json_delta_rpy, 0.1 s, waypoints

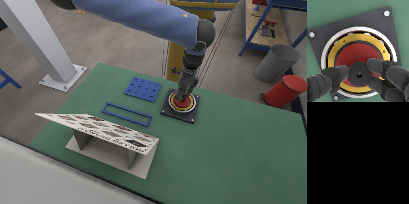R 581 -70 98, 0 1 -100, -85 53 0, 26, tips 0 -24 176, 15 23 177, -15 25 178. Base. Camera 1048 -172 707, -56 -6 -83, -11 99 0

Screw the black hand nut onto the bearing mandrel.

{"arm": {"position": {"x": -1.6, "y": 1.7, "z": -2.2}, "rotation": {"roll": 0.0, "pitch": 0.1, "yaw": -32.8}, "grip": 0.07, "thumb": {"thumb_x": 0.0, "thumb_y": 22.1, "thumb_z": -9.1}, "index": {"index_x": 0.0, "index_y": -15.6, "index_z": -5.2}, "middle": {"middle_x": 0.0, "middle_y": -19.5, "middle_z": -6.7}}}
